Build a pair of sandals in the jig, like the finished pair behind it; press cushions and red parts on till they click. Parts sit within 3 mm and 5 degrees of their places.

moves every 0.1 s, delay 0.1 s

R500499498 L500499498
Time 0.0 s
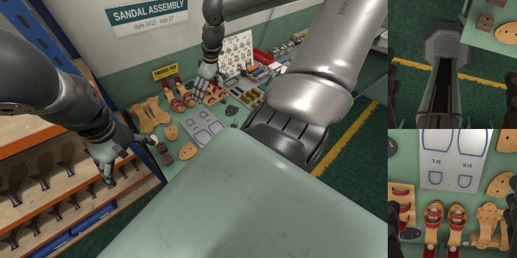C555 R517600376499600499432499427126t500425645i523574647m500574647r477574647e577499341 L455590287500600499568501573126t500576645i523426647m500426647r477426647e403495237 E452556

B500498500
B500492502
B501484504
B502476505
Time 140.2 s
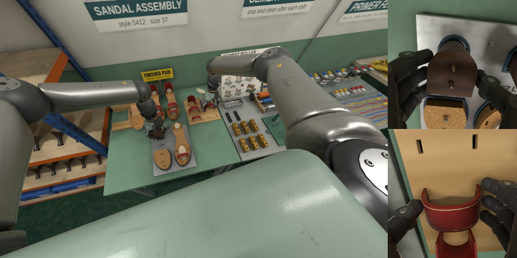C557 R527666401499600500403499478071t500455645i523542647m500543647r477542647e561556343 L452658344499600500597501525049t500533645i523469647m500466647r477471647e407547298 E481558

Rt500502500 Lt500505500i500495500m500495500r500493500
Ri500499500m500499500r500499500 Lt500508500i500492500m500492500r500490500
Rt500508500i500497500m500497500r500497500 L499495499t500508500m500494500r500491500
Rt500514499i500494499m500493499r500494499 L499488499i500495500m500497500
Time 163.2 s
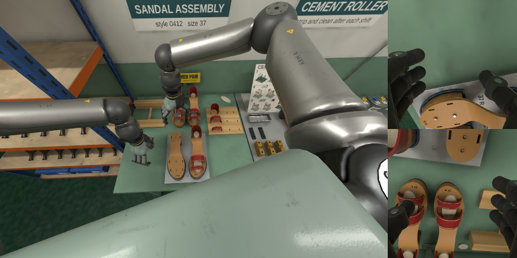C557 R478630352497600500403497476094t500444645i523555647m500555647r477555647e549532343 L446649310499600500528501596065t500542645i523459646m500459647r477459647e385546284 E481558

B546496569
B541497562
B535497552
R501498497500500500500 B527497541
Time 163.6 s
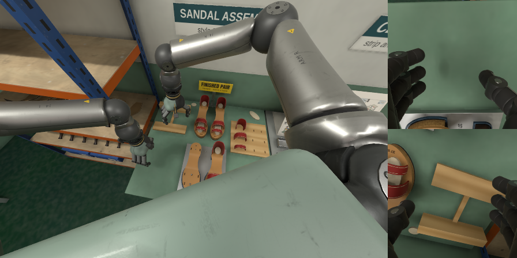C558 R479630352497600500403497476094t500444645i523555647m500555647r477555647e549532342 L446649309499600500528501596065t500542645i523459646m500459647r477459647e386545283 E481558

B517497527
B508499514
hold
hold
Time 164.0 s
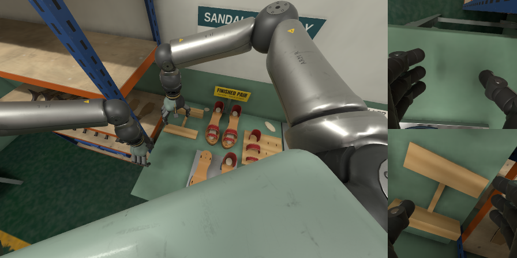C558 R479630351498600499403497476094t500444645i523555647m500555647r477555647e550532342 L446649309499600500528500596065t500542645i523459646m500459647r477459647e386545283 E481558

hold
hold
hold
hold
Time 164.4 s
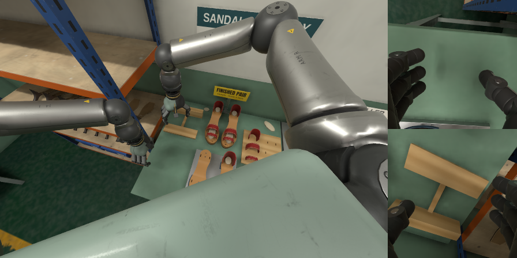C557 R479630353497600500403497476094t500444645i523555647m500555647r477555647e549532344 L446649310499600500528500596065t500542645i523459646m500459647r477459647e385546285 E481558

hold
hold
R507501508500503500500
R514504520500507500500
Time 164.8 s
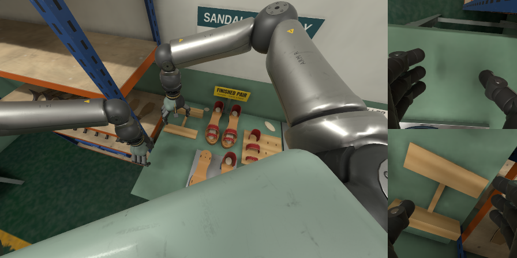C557 R479630352497600499403497476094t500444645i523555647m500555647r477555647e549532343 L446649310499600500528500596065t500542645i523459646m500459647r477459647e385546284 E481558

R521508532500510500500
R526510538500512500500
R529512542500513500500
R529513542501514500500
